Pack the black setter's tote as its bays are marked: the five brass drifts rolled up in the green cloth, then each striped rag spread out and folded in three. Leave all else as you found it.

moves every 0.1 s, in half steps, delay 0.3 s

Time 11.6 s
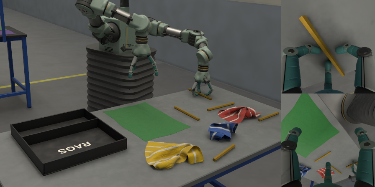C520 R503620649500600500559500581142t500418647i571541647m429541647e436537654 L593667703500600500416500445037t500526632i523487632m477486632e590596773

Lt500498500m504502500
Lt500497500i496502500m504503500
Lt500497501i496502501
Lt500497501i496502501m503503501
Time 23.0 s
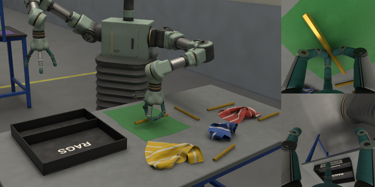C520 R376620657500600500597500476142t500418647i571541647m429541647e355537721 L519662595500600500440500580007t500519632i506496633m494495632e577587633

hold
hold
hold
hold
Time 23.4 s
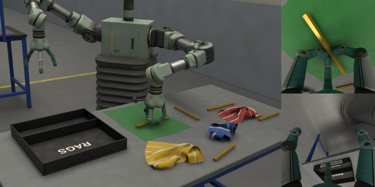C520 R376620657500600500597500476142t500418647i571541647m429541647e355537721 L520664594500600500441500580007t500519632i506496633m494495632e577588633

hold
L499496502
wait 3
L501498503
L501500503
L501502503
L501504503
L501506503
L501506503502502501500
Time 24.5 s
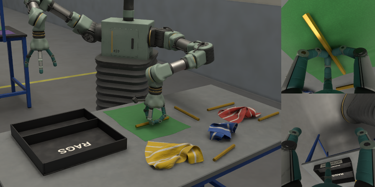C520 R376620657500600500597500476142t500418647i571541647m429541647e355537721 L520665594500600500441500580007t500519632i506496633m494495632e577588633

L501504503
L499504502
L499502502500500500500
L501496503
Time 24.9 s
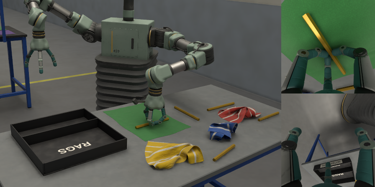C520 R376620657500600500597500476142t500418647i571541647m429541647e355537721 L520666595500600500441500581007t500519632i506496633m494495632e577589633

hold
hold
hold
hold
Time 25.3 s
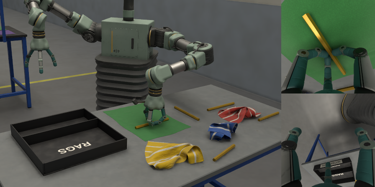C520 R376620657500600500597500476142t500418647i571541647m429541647e355537721 L519666595500600500441500581007t500519632i506496633m494495632e576589633

hold
L502496501
Lt500498499i499501498m501501498
Lt500501500i507497499m493497499
Lt500505501i513493500m487493500
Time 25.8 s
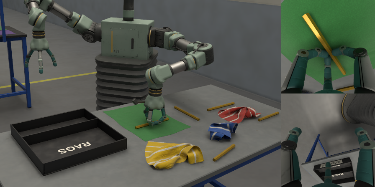C520 R376620657500600500597500476142t500418647i571541647m429541647e355537721 L519666595500600500441500581007t500519632i506496633m494495632e576589633

Lt500505501i514493500m486493500
Lt500504500m489495501
Lm495498501
hold
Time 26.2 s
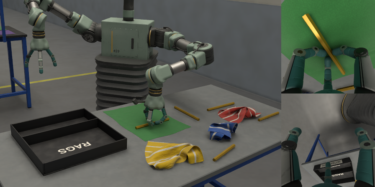C520 R376620657500600500597500476142t500418647i571541647m429541647e355537721 L520666594500600500441500581024t500523633i516490632m484490632e577589633

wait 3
L501492503
L501484503500498500500t500502500i501499500m499499500
L501470503500496500500
L501456503500494500500t500504500i503498500m497498500
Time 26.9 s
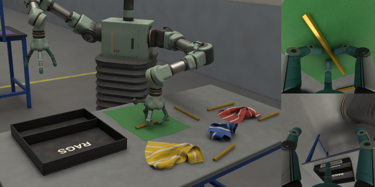C520 R376620657500600500597500476142t500418647i571541647m429541647e355537721 L520666594500600500441500581033t500524632i521488632m479488633e576589633

L506444506498492499500
L512438510498488499500
L521448519500478500500
L531462525500466500500
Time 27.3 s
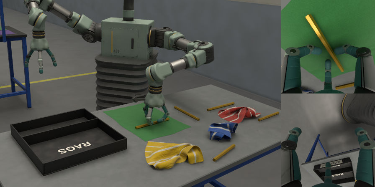C520 R376620657500600500597500476142t500418647i571541647m429541647e355537721 L519662595500600500440500580036t500526632i522487632m478487633e577587633

L539478532500458500500
L545488537500456500500
L549494539500456500500
L550494540500456500500
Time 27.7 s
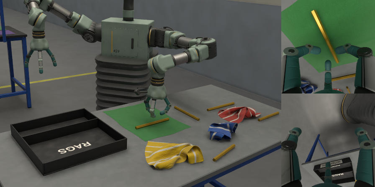C520 R376620657500600500597500476142t500418647i571541647m429541647e355537721 L523654597500600500429500571040t500528632i524486632m476486633e582583636

L549494542500456500500
L548494540500456500500
L548496540500454500500
L548496540500454500500
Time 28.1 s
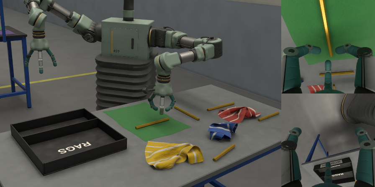C520 R376620657500600500597500476142t500418647i571541647m429541647e355537721 L530653602500600500416500554040t500528632i524486632m476486633e589583640

L550496540500454500500
L550494540500456500500
L550494540500456500500
L548494540500456500500
